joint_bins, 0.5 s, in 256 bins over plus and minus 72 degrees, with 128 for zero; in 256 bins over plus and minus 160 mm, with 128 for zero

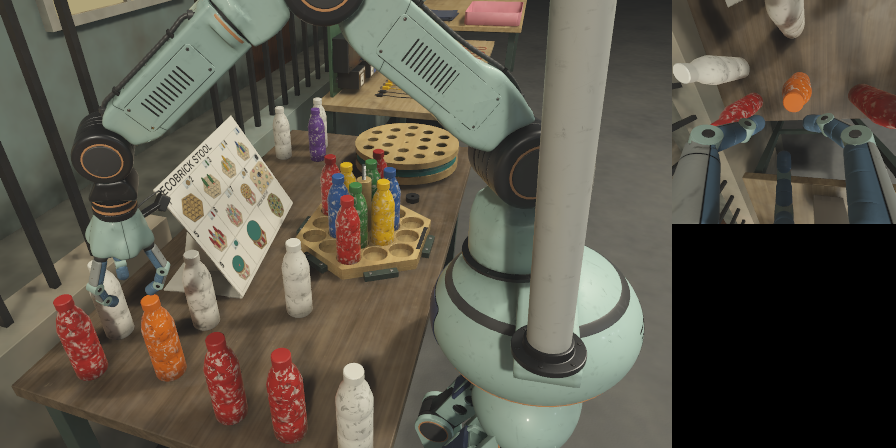R joints -27 36 87 -12 43 -108, 540 249 226, 18 -2 -98, -78 60 -15, 50, tips 0 -33 146, 29 16 147, -28 16 146. Torso joints 298. Base. Camera 2 716 724, 30 -79 -54, -94 -33 -4

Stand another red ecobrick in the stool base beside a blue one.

136 156 75 142 151 99 90 128 128 128 128 128 128 128 128 128 128 128 128 128
